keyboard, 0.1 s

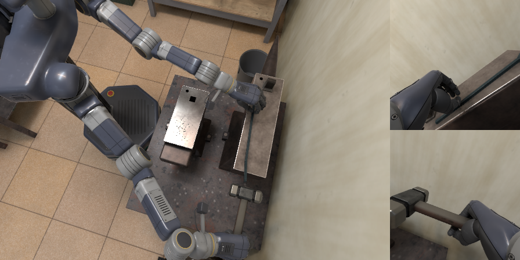R 156 779 -75, 46 87 20, 87 -39 -30, 0, tips 11 44 117, 22 26 113, 6 41 78, -10 38 71, -24 37 65. L 224 782 347, 44 88 -15, -84 47 29, 3, tips 16 -39 123, 21 -55 124, 4 -58 125, -13 -59 122, -28 -61 110. Camera 1646, 0 95 32, 100 0 0

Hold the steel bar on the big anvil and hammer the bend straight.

R> a3 r20 w6 i2 L> x3 thumb 1 -8 -3 index 0 6 -2 middle 0 1 -2
